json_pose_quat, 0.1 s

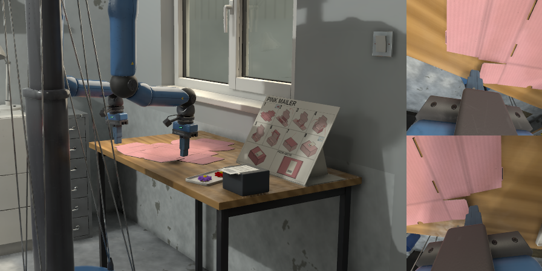R 369 -198 805, 0 6 -100, 4 -100 -6, 0. L 349 196 804, 0 -6 -100, 5 -100 6, 0. Base. Camera -1270 -1868 1312, 71 68 -18, 69 -72 0
{"right": {"position": [0.369, -0.198, 0.805], "rotation": [0.031, -0.999, -0.019, 0.001], "gripper": 0.000}, "left": {"position": [0.349, 0.196, 0.804], "rotation": [0.028, 0.999, 0.023, -0.002], "gripper": 0.000}, "base": [0.000, 0.000, 0.000]}

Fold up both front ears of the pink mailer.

{"right": {"position": [0.369, -0.205, 0.785], "rotation": [0.019, -1.000, -0.020, 0.000]}, "left": {"position": [0.348, 0.203, 0.785], "rotation": [0.016, 1.000, 0.023, 0.000]}}
